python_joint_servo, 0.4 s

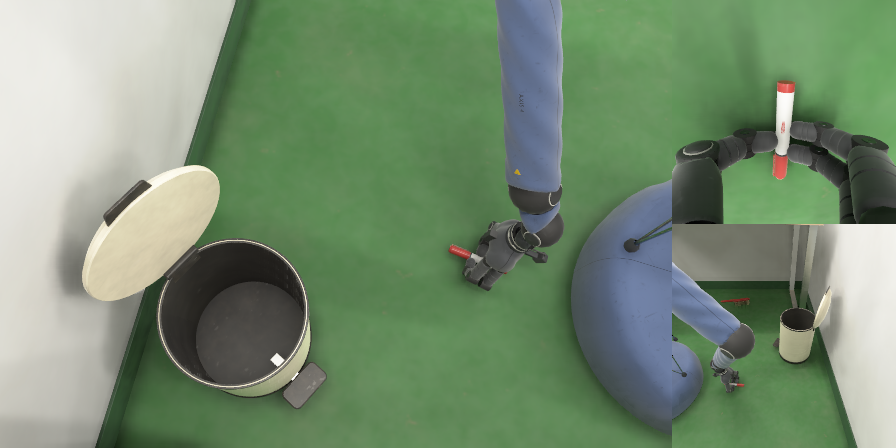R joints 27 46 -107 88 -5 -47 70, 336 -348 5, 20 -12 -97, 81 58 10, 11, tips 0 -19 158, 15 15 160, -15 14 160. Torso joints 458. Camera 817 -241 1411, -18 -23 -96, -84 54 3
arm.servo_j([0.471, 0.805, -1.875, 1.532, -0.094, -0.817, 1.218])
arm.gripper.move(0.011)
arm.move_thumb(0.000, -0.019, 0.158)
arm.move_index(0.015, 0.015, 0.160)
arm.move_middle(-0.015, 0.014, 0.160)
torso.move(0.458)

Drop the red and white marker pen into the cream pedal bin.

arm.servo_j([0.476, 0.825, -1.866, 1.573, -0.105, -0.838, 1.217])
arm.gripper.move(0.000)
arm.move_thumb(0.000, -0.014, 0.156)
arm.move_index(0.015, 0.010, 0.158)
arm.move_middle(-0.015, 0.009, 0.158)
